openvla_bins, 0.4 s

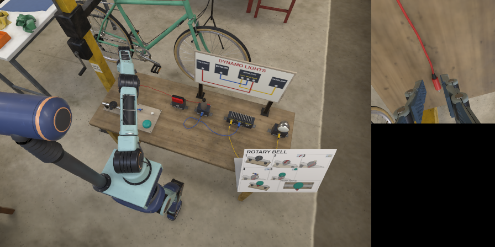R -425 -318 1518, -22 37 90, -36 83 -43, 28. Base. Camera 2066, -4 -47 -88

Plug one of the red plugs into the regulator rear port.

120 132 139 129 126 124 53 128 128 128
